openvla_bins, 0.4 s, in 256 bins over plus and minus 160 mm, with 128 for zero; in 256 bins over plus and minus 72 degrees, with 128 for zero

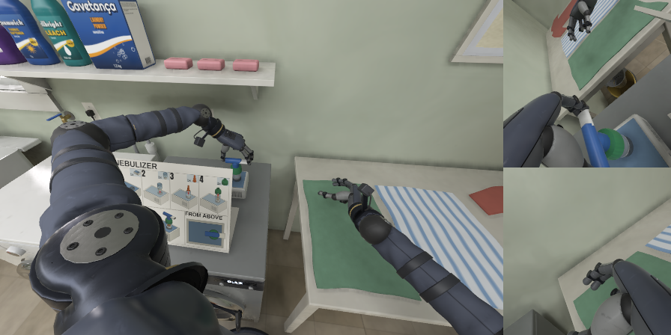R 281 74 656, -55 -13 82, 79 -41 46, 69, tips 15 5 124, 24 88 125, 6 88 125, -10 40 66, -21 39 60. L -62 -30 731, 2 64 77, -99 -8 9, 92, tips 15 6 124, 24 -101 125, 6 -101 125, -10 -43 56, -22 -42 51. Base. Head 42 42. Camera 646, 0 -74 -67

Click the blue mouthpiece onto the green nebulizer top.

128 128 128 128 128 128 184 128 128 128 128 128 128 128 128 128 128 128 128 128 128 128 128 125 124 128 128 128 255 128 132 127 128 125 127 128 126 128 128 129 135 128 130 132 128 128 128 128 128
